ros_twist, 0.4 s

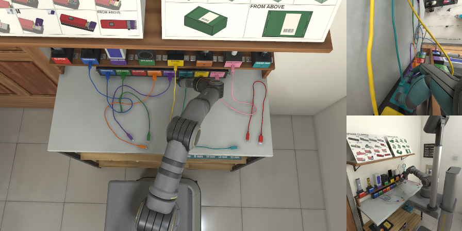R 633 -93 30, 69 2 -72, -6 100 -3, 5, tips 16 27 91, 15 52 92, 6 38 53. Base. Camera 117 -52 1145, 29 1 -96, 2 -100 0

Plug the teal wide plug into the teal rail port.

twist: {linear: {x: 0.004, y: -0.002, z: -0.001}, angular: {x: -0.05, y: 0.00, z: 0.13}}
gripper: {position: 0.000}
thumb: {thumb_x: 0.000, thumb_y: 0.000, thumb_z: 0.000}
index: {index_x: 0.000, index_y: 0.000, index_z: 0.000}
middle: {middle_x: 0.000, middle_y: 0.000, middle_z: 0.000}
cmd_vel: {linear: {x: 0.000, y: 0.000}, angular: {z: 0.000}}
